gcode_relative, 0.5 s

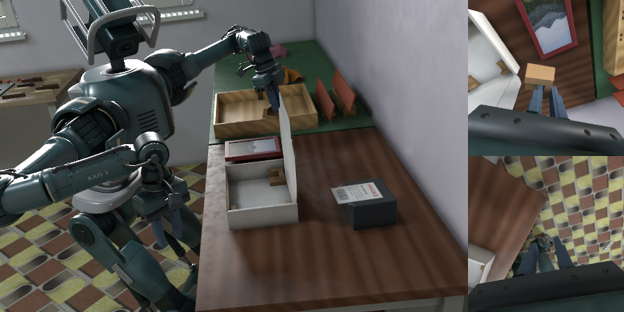R 329 -362 148, -1 -1 -100, -42 -91 1, 32. L 392 267 196, 19 6 -98, 24 97 11, 14. Base. Camera 821 -1053 747, -37 81 -46, 93 36 -12

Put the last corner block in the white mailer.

T2 G91 G1 X-61.6 Y-96.1 Z-40.4 A0.9 B-1.5 C20.1 S11.6
